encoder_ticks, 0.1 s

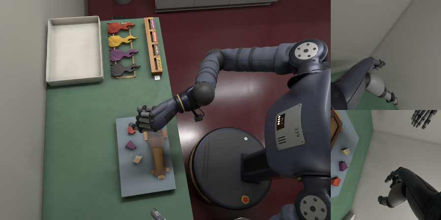R joints 50 17 -51 118 8 -66 -22, 588 22 214, 90 -12 -43, 23 95 21, 29, tips 15 16 125, 15 77 125, 6 43 74, -10 41 66, -22 39 59. L joints 28 31 9 143 7 -92 102, 510 341 348, 93 -30 -19, -32 -94 -8, 96, tips 15 12 123, 21 -106 124, 4 -106 125, -13 -107 122, -28 -104 102. Torso joints 635. Base. Camera 511 247 906, -1 -36 -93, -99 -14 7
2612,2244,1465,3385,2140,1301,1793,29,15,16,125,15,77,125,6,43,74,-10,41,66,-22,39,59,2363,2405,2151,3680,2126,999,3208,96,15,12,123,21,-106,124,4,-106,125,-13,-107,122,-28,-104,102,635,0,0,2048

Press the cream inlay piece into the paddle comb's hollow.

2651,2211,1411,3379,2262,1197,1849,29,15,16,125,16,77,125,7,44,74,-10,41,66,-21,39,60,2360,2404,2152,3680,2126,1002,3208,96,15,12,123,21,-106,124,4,-106,125,-13,-107,122,-28,-104,102,636,0,0,2048
